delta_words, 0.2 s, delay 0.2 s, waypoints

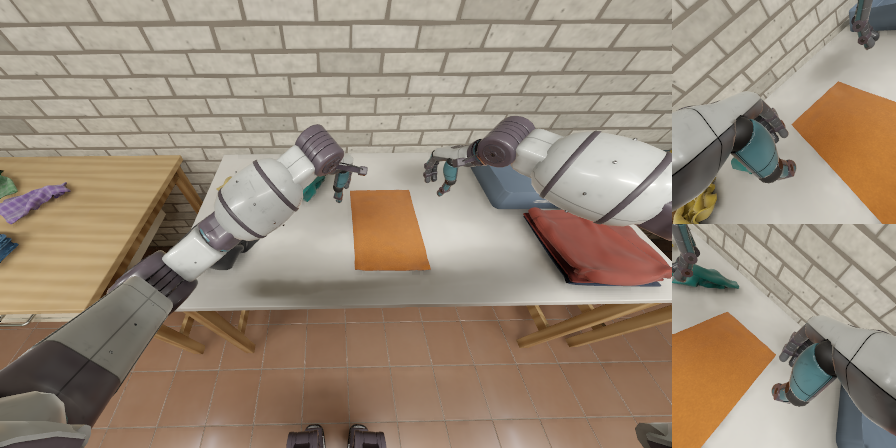R 318 524 572, -1 100 0, -26 -1 97, 44, tips 21 26 153, 30 90 155, 6 91 155. L 18 533 552, 2 100 0, -25 0 -97, 44, tips 21 -25 153, 29 -90 154, 5 -90 154. Base. Head 0 52. Camera 1483, 0 79 62, 100 0 0

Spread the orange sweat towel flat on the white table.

R left 25 down 19 away 36 tipright 1 close 5t500500500i500498500m500497500 L right 35 down 16 away 44 tipaway 1 close 10t501491499i500506499m501504499 B500500500 E505499
